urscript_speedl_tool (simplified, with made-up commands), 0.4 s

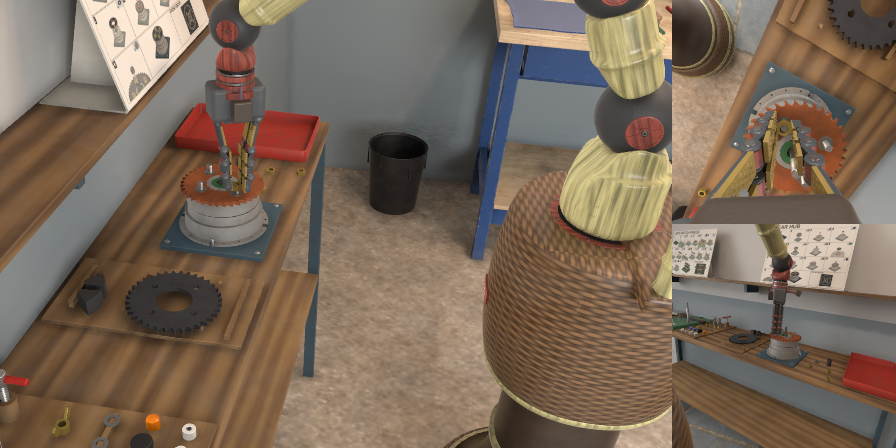R -139 669 1173, -1 100 -1, -93 -1 -38, 16. Base. Camera 800, 3 54 84, 100 -6 0

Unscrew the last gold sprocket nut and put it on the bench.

speedl(in_tool([-0.008, -0.007, -0.061, -0.01, -0.01, 0.11]), a=5)
rq_move(234)
set_base([0.000, 0.000, 0.000])
